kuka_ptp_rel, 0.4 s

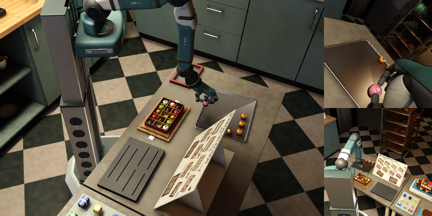R joints 15 68 110 -36 0, 537 -112 75, 0 0 -100, 97 -26 0, 11, tips 18 28 106, 17 65 107, 6 43 67. Torso joints 860. Base. Camera 228 -1265 1231, 6 70 -71, 100 -6 2

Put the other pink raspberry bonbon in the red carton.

PTP_REL {A1 7.27, A2 -1.15, A3 12.08, A4 -10.79, A5 0.08}
GRIP(8.4)
